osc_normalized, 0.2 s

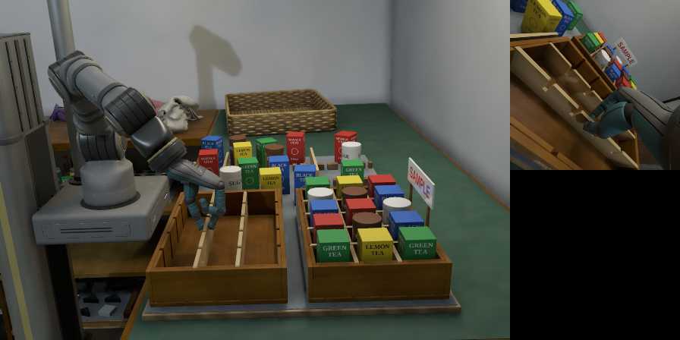R 369 -458 68, 1 -8 -100, 100 -6 1, 0, tips 13 29 104, 14 46 106, 5 37 60. Base. Camera 480 -1247 415, -3 95 -31, 100 2 -4

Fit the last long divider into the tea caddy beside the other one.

[-0.001, 0.000, -0.009, 0.000, 0.000, 0.000, 0.99, -0.002, -0.013, -0.001, 0.000, 0.017, -0.001, 0.000, 0.000, 0.000, 0.000, 0.000, 0.000]
